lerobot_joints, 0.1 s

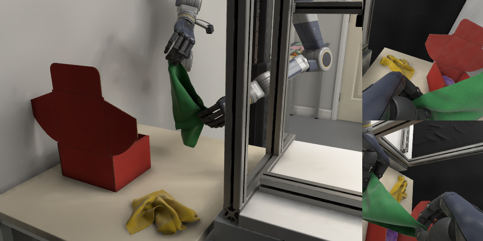R joints -1 16 -32 124 -9 -89 -31, 448 -66 329, 48 -35 -81, 63 78 4, 1, tips 15 42 122, 21 56 124, 4 59 124, -12 55 122, -28 57 109. L joints -54 -18 34 94 63 -18 12, 447 38 156, 23 -84 -49, -97 -24 -4, 0, tips 15 -38 126, 22 -52 126, 3 -49 126, -13 -47 121, -28 -49 110. Torso joints 742. Base. Camera 1452 559 549, -81 -49 -34, -51 86 -3
{"right_j1.pos": -0.9, "right_j2.pos": 15.6, "right_j3.pos": -32.4, "right_j4.pos": 124.3, "right_j5.pos": -8.9, "right_j6.pos": -88.6, "right_j7.pos": -30.7, "right_grip.pos": 1, "right_thumb_x.pos": 15.0, "right_thumb_y.pos": 41.6, "right_thumb_z.pos": 122.1, "right_index_x.pos": 21.2, "right_index_y.pos": 56.0, "right_index_z.pos": 124.0, "right_middle_x.pos": 4.1, "right_middle_y.pos": 59.0, "right_middle_z.pos": 124.0, "right_ring_x.pos": -12.4, "right_ring_y.pos": 54.7, "right_ring_z.pos": 121.6, "right_little_x.pos": -27.8, "right_little_y.pos": 56.6, "right_little_z.pos": 109.5, "left_j1.pos": -54.1, "left_j2.pos": -18.2, "left_j3.pos": 34.3, "left_j4.pos": 93.6, "left_j5.pos": 63.0, "left_j6.pos": -18.1, "left_j7.pos": 12.3, "left_grip.pos": 0, "left_thumb_x.pos": 14.5, "left_thumb_y.pos": -38.3, "left_thumb_z.pos": 125.7, "left_index_x.pos": 21.6, "left_index_y.pos": -51.9, "left_index_z.pos": 126.1, "left_middle_x.pos": 3.5, "left_middle_y.pos": -49.3, "left_middle_z.pos": 126.2, "left_ring_x.pos": -12.7, "left_ring_y.pos": -46.9, "left_ring_z.pos": 121.2, "left_little_x.pos": -28.1, "left_little_y.pos": -49.4, "left_little_z.pos": 109.6, "t1.pos": 741.9, "forward.pos": 0.0, "left.pos": 0.0, "turn_left.pos": 0.0}

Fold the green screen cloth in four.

{"right_j1.pos": -1.6, "right_j2.pos": 20.4, "right_j3.pos": -32.4, "right_j4.pos": 122.4, "right_j5.pos": -6.1, "right_j6.pos": -90.8, "right_j7.pos": -33.4, "right_grip.pos": 0, "right_thumb_x.pos": 15.4, "right_thumb_y.pos": 42.9, "right_thumb_z.pos": 121.4, "right_index_x.pos": 21.0, "right_index_y.pos": 55.0, "right_index_z.pos": 124.0, "right_middle_x.pos": 4.1, "right_middle_y.pos": 59.5, "right_middle_z.pos": 124.1, "right_ring_x.pos": -12.4, "right_ring_y.pos": 54.6, "right_ring_z.pos": 121.6, "right_little_x.pos": -27.8, "right_little_y.pos": 56.6, "right_little_z.pos": 109.5, "left_j1.pos": -57.9, "left_j2.pos": -16.6, "left_j3.pos": 37.3, "left_j4.pos": 89.9, "left_j5.pos": 78.3, "left_j6.pos": -16.1, "left_j7.pos": 2.1, "left_grip.pos": 0, "left_thumb_x.pos": 15.9, "left_thumb_y.pos": -52.9, "left_thumb_z.pos": 121.3, "left_index_x.pos": 21.0, "left_index_y.pos": -43.3, "left_index_z.pos": 123.2, "left_middle_x.pos": 3.9, "left_middle_y.pos": -44.6, "left_middle_z.pos": 124.5, "left_ring_x.pos": -12.7, "left_ring_y.pos": -47.5, "left_ring_z.pos": 122.1, "left_little_x.pos": -28.0, "left_little_y.pos": -49.4, "left_little_z.pos": 109.6, "t1.pos": 741.9, "forward.pos": -0.2, "left.pos": 0.0, "turn_left.pos": 0.0}
